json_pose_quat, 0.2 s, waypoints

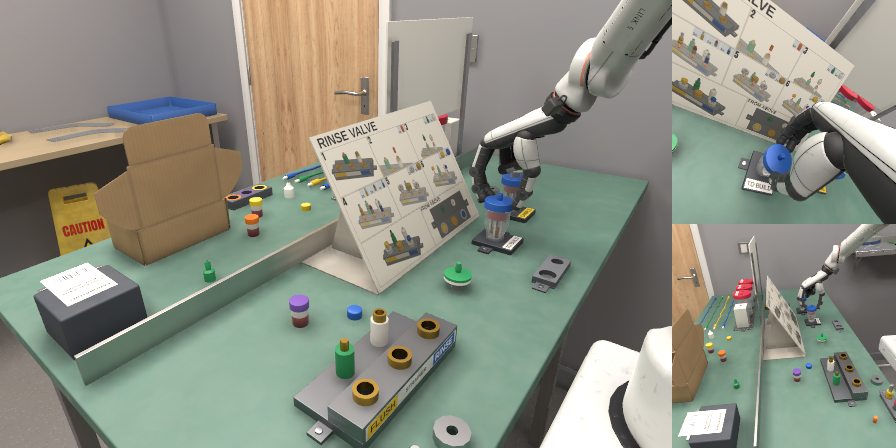R 438 -413 105, -1 5 -100, 98 -20 -2, 49, tips 19 31 176, 34 102 178, 9 100 177, -15 61 79, -31 59 72. Base. Camera 129 447 452, 60 -68 -42, -76 -65 -3
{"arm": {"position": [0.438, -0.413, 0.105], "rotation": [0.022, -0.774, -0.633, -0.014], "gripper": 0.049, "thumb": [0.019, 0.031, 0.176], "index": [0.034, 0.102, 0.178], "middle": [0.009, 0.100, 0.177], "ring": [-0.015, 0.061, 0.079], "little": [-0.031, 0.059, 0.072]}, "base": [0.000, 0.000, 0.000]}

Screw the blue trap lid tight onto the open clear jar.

{"arm": {"position": [0.437, -0.410, 0.103], "rotation": [0.016, -0.857, -0.515, -0.014], "gripper": 0.034, "thumb": [0.024, 0.058, 0.170], "index": [0.032, 0.087, 0.175], "middle": [0.009, 0.091, 0.174]}}
